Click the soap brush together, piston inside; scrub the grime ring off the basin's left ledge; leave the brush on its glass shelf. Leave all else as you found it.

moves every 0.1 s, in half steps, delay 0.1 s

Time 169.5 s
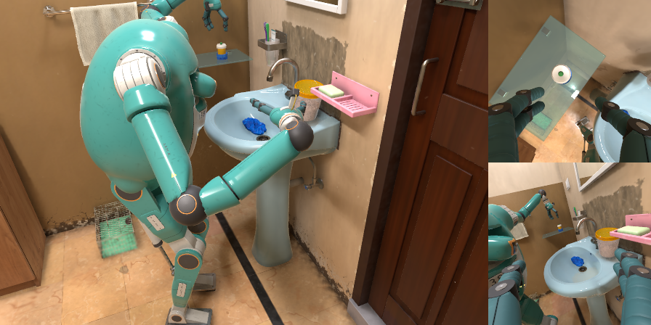C532 R521611493487507599597522511126t500425646i512574647m488574647e465635409 L467593693514597522581502442074t500546646i512455647m488455647e399573654

done
